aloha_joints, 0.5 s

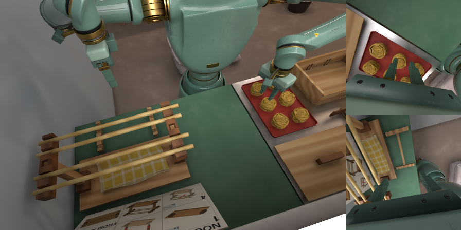R joints 140 77 -96 114 -132 152 60, 388 -390 335, 0 -1 -100, -99 -14 0, 83. L joints 118 40 -114 127 115 -84 45, 406 149 117, 2 -1 -100, -90 -43 -1, 30. Torso joints 239. Base. Camera 825 -229 731, -54 0 -84, 13 99 -9
[2.065, 0.693, -1.997, 2.218, 2.002, -1.466, 0.779, 0.28, 2.447, 1.345, -1.674, 1.994, -2.312, 2.659, 1.042, 0.75, 0.239, 0.000, 0.000, 0.000]

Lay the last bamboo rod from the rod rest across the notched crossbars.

done
